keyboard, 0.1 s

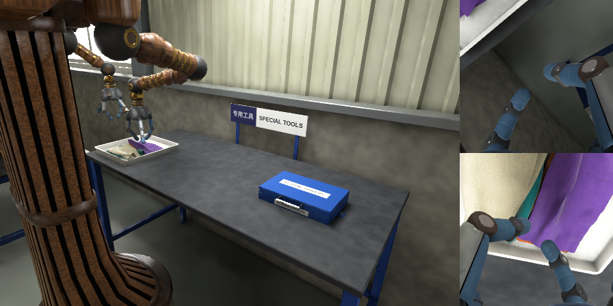R -487 483 1502, 2 100 -3, 94 -1 34, 27, tips 0 -23 179, 144 0 160, 0 23 179, -146 0 158. L -710 419 1717, 0 100 0, -49 0 -87, 33, tips 0 27 179, 145 0 158, 0 -26 178, -146 0 157. Base. Camera 579, 0 36 93, 100 -1 0

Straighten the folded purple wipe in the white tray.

R> d8 r9 s12 q2 z29 thumb 0 -6 0 middle 0 6 0 L> a2 r4 s1 z29 thumb 0 6 0 middle 0 -5 0
